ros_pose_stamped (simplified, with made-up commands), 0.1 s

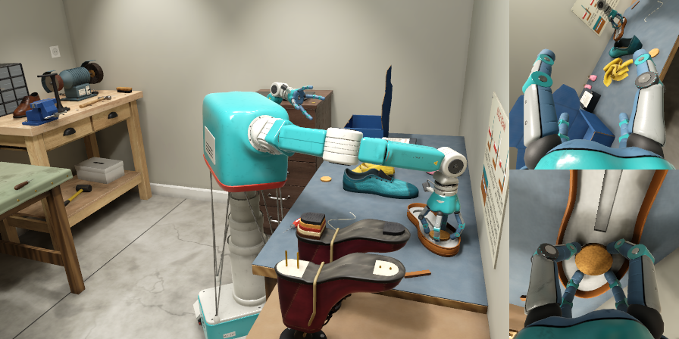R 402 -658 28, -2 0 -100, 63 -78 -1, 53, tips 0 -33 123, 33 0 123, 0 33 123, -33 0 123. L 374 173 245, 33 -93 -16, -94 -31 -11, 126, tips 0 73 123, 73 0 123, 0 -73 123, -73 0 123. Base. Camera -372 -1543 668, 25 90 -36, 96 -29 -6
right_pose: {position: {x: 0.4022, y: -0.6581, z: 0.0282}, orientation: {x: -0.942, y: -0.335, z: 0.009, w: 0.002}}
right_gripper: {position: 0.0525}
right_thumb: {thumb_x: 0.0000, thumb_y: -0.0334, thumb_z: 0.1227}
right_index: {index_x: 0.0327, index_y: 0.0000, index_z: 0.1226}
right_middle: {middle_x: 0.0000, middle_y: 0.0325, middle_z: 0.1228}
right_ring: {ring_x: -0.0326, ring_y: 0.0000, ring_z: 0.1227}
left_pose: {position: {x: 0.3738, y: 0.1730, z: 0.2446}, orientation: {x: 0.595, y: -0.474, z: 0.550, w: 0.345}}
left_gripper: {position: 0.1261}
left_thumb: {thumb_x: 0.0000, thumb_y: 0.0727, thumb_z: 0.1231}
left_index: {index_x: 0.0728, index_y: 0.0000, index_z: 0.1231}
left_middle: {middle_x: 0.0000, middle_y: -0.0728, middle_z: 0.1231}
left_ring: {ring_x: -0.0728, ring_y: 0.0000, ring_z: 0.1231}
base: {forward: 0.0000, left: 0.0000, turn_left: 0.000}

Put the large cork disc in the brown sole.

right_pose: {position: {x: 0.4021, y: -0.6572, z: 0.0289}, orientation: {x: -0.942, y: -0.335, z: 0.010, w: 0.007}}
right_gripper: {position: 0.0514}
left_pose: {position: {x: 0.3740, y: 0.1729, z: 0.2445}, orientation: {x: 0.595, y: -0.474, z: 0.550, w: 0.345}}
base: {forward: -0.0001, left: 0.0000, turn_left: 0.000}
